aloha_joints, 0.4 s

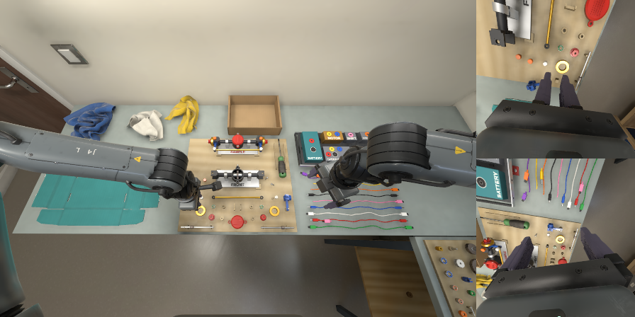R joints 121 54 -125 134 -71 6 55, 354 -261 223, 0 0 -100, -94 -33 0, 94. L joints 106 30 -126 128 -59 -6 -88, 339 147 132, 0 0 -100, -100 0 0, 20. Torso joints 678. Base. Head 0 66. Camera 219 0 768, 41 0 -91, 0 -100 0
[1.843, 0.517, -2.205, 2.232, -1.029, -0.099, -1.534, 0.22, 2.103, 0.950, -2.183, 2.330, -1.248, 0.109, 0.965, 1.00, 0.678, 0.000, 0.000, 0.000, -0.002, 1.152]

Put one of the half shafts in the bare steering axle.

[1.652, 0.756, -2.171, 2.391, -1.136, -0.341, -1.605, 0.22, 2.102, 0.949, -2.184, 2.330, -1.248, 0.108, 0.965, 1.00, 0.678, 0.000, 0.000, 0.000, -0.003, 1.152]
